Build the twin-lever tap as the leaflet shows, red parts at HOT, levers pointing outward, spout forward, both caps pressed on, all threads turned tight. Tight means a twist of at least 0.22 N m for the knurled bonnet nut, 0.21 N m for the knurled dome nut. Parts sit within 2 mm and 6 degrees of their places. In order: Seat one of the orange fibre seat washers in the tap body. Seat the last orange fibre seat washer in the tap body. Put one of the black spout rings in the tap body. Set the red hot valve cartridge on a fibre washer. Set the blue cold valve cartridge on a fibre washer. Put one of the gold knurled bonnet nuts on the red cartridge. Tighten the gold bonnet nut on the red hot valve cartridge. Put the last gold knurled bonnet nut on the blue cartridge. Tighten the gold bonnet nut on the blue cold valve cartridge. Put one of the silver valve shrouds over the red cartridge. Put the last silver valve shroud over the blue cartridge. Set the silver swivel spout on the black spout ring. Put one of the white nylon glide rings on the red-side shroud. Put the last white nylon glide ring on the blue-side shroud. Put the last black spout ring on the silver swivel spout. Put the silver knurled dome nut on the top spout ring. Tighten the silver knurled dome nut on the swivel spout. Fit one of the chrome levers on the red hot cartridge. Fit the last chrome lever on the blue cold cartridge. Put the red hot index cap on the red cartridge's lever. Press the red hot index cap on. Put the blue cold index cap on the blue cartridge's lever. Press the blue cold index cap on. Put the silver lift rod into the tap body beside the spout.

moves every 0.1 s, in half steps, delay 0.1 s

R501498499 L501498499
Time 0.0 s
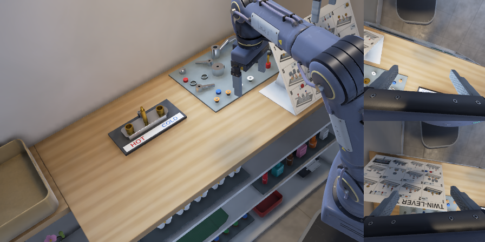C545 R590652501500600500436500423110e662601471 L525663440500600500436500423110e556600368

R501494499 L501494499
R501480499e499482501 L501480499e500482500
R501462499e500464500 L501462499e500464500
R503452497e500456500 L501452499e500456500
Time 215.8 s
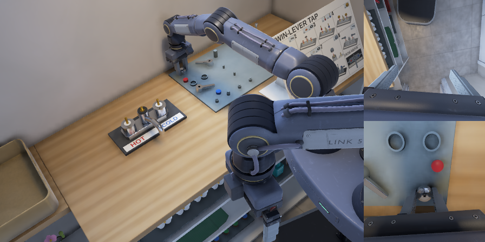C545 R467737559500600500425500434031e511651501 L512650332500600500536500407110e590587324

R499456480500486500500
R497456462500476500500
R491458445500470500500
R490460435500466500500e492436459
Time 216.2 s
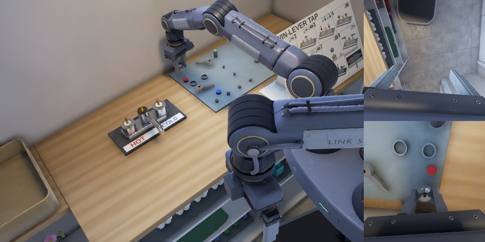C545 R465729550500600500439500421031e510639496 L512649332500600500536500407110e590587324

R487462430500462500500
R485464428500462500500
R485468428500464500500
R482470428500464500500
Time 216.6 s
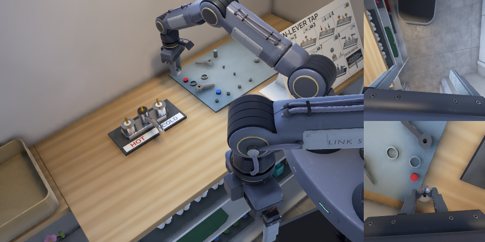C545 R461722535500600500463500407031e510626487 L512650332500600500536500407110e590587324

R479470426500462500500
R477470426500462500500
R478472430500464500500
R477474429499464499500
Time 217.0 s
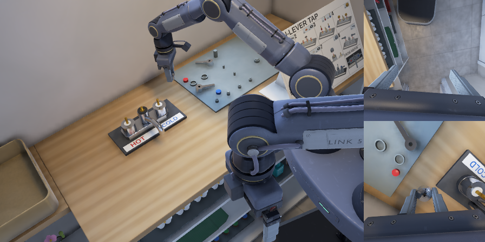C545 R456716520500600500490500400031e511619480 L512650332500600500536500407110e590587324

R474474429499464499500
R472476430500464500500
R470476430499464501500
R465478429499464501500
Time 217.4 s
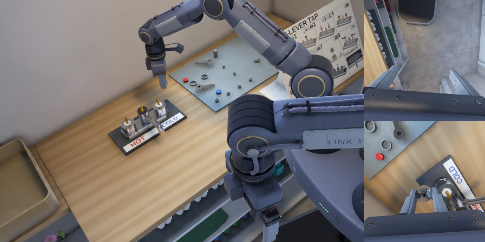C545 R450712506500600500514500401031e511615475 L512650332500600500536500407110e590587324

R464480433500464500500
R461482433500462500500
R457486438500464500500
R453492442500464500500
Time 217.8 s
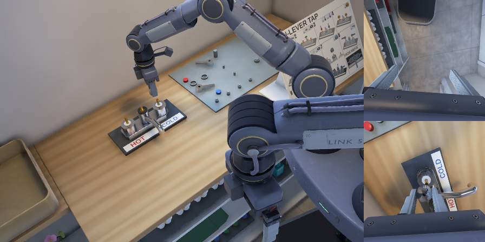C545 R441709492500600500541500409031e508615470 L512649332500600500536500407110e590587324

R453502450500468503500
R461512466500474503500
R475518480500480500500
R487520490500484500500
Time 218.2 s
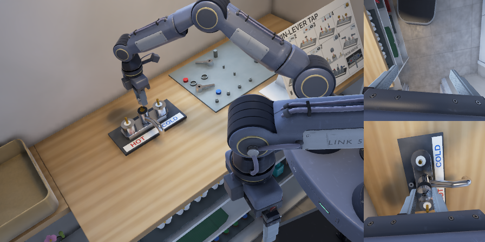C545 R432712484500600500560500420031e502621467 L512650332500600500536500407110e590587324

R497512497
hold
hold
hold
R501506499
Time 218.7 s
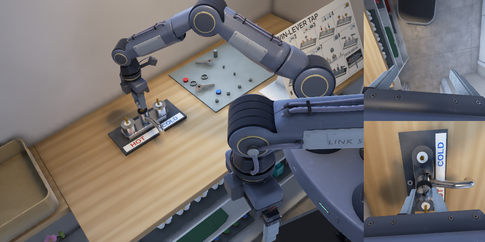C545 R432713484500600500561500421031e502622467 L512649332500600500536500407110e590587324

R503514500
R503516500
R503514500
hold
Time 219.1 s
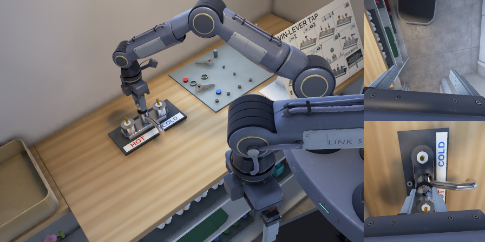C545 R432717484500600500561500421031e501624468 L512649332500600500536500407110e590587324

hold
hold
R503498500500544500500
R503498500500588500500
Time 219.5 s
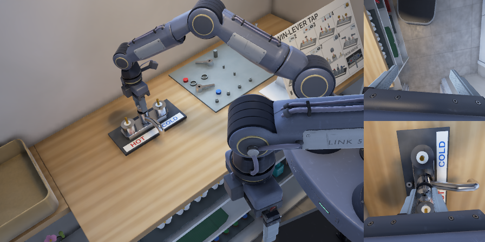C545 R432717484500600500551500414031e500624467 L512650332500600500536500407110e590587324

R503498500500604500500
R503498500500606500500
R503498500500606500500
R503498500500608500500
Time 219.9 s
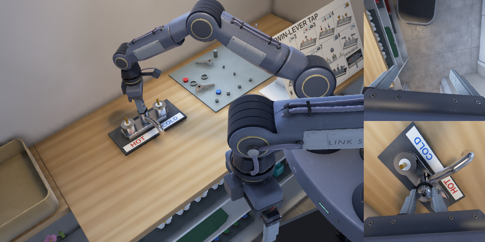C545 R432717484500600500475500403031e499624463 L512650332500600500536500407110e590587324

R503498500500608500500
R503498500500608500500
R503498500500606500500
R503498500500608500500
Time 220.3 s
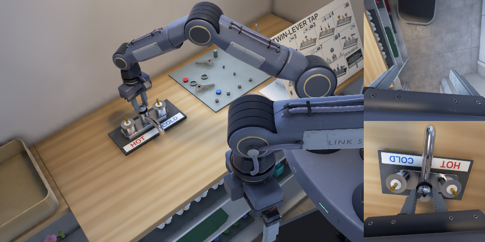C545 R432718484500600500419500441031e498624458 L512650332500600500536500407110e590587324

R503498500500608500500
R503498500500608500500
R503498500500606500500
R503498500500608500500
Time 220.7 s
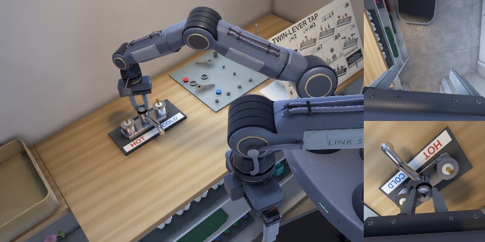C545 R432718484500600500402500518031e496625453 L512650332500600500536500407110e590587324

R503498500500606500500
R503498500500606500500e491514472
R503498500500606500500
R503498500500606500500
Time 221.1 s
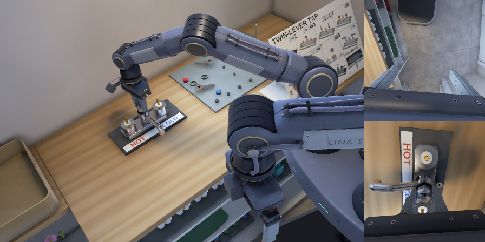C545 R432718484500600500444500583031e494628448 L512650332500600500536500407110e590587324

R503498500500606500500
R503498500500600500500
R503498500500564500500
hold
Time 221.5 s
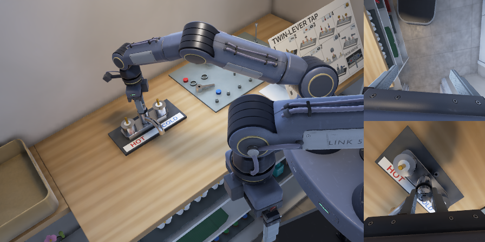C545 R432718484500600500514500599031e493629445 L512649332500600500536500407110e590587324

hold
R503498500500500500500
hold
R503498500500500500510
R503498500500500500508
hold
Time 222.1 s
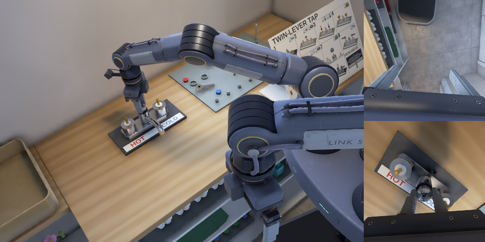C545 R432718484500600500518500598041e493629445 L512650332500600500536500407110e590587324

hold
R501498499500492500500
R503498497500454500500
R504498498500414500500
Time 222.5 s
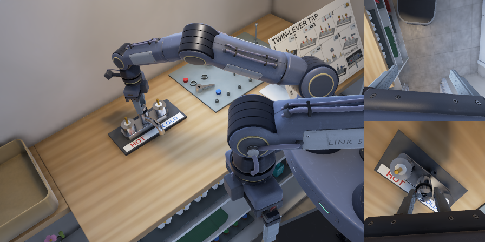C545 R432718484500600500504500600039e493629446 L512650332500600500536500407110e590587324

R503496500500392500500
R501498499500388500500
R501498499500388500500
R503498500500390500500
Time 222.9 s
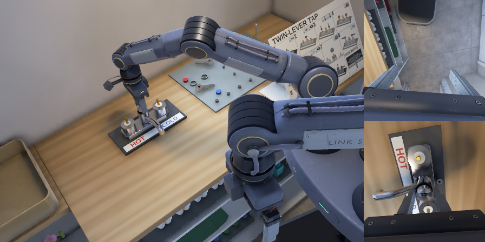C545 R432718484500600500430500572039e495627450 L512650332500600500536500407110e590587324

R503498500499390501500
R503496500499388501500
R503498500500392500500
R501498499500390500500
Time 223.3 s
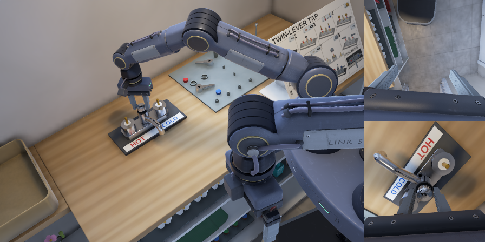C545 R432718484500600500400500499039e497625455 L512649332500600500536500407110e590587324

R501498499500388500500
R504496498500390500500
R504498498501388501500
R501498499501388501500
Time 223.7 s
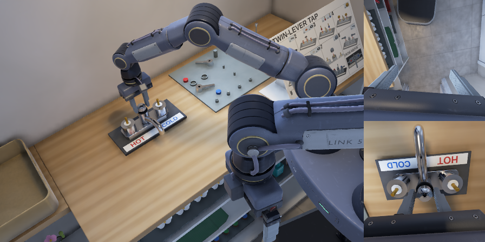C545 R432718484500600500442500419039e498624460 L512649332500600500536500407110e590587324

R501498499500392500500e502502516
R501496499500390500500
R503498500500390500500
R503498500500388500500
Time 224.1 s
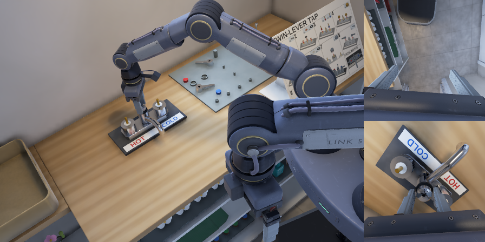C545 R432718484500600500510500400039e499624464 L512650332500600500536500407110e590587324

R503498500500390500500
R503496500500388500500
R503498500500390500500
R501498499501390501500
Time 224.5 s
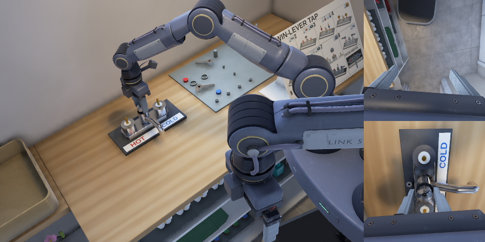C545 R432718484500600500579500439039e501625469 L512650332500600500536500407110e590587324

R503498497501390501500
R504496498500392500500
R503498500500390500500
R503498500500388500500
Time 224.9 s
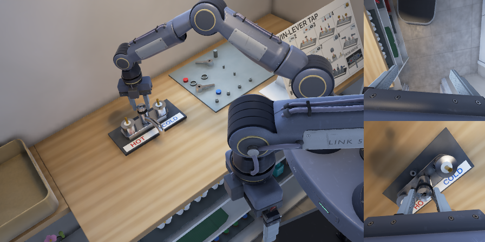C545 R432718484500600500599500517039e502626474 L512649332500600500536500407110e590587324

R503498497500390500500
R501498499500398500500
R503498500500436500500
hold
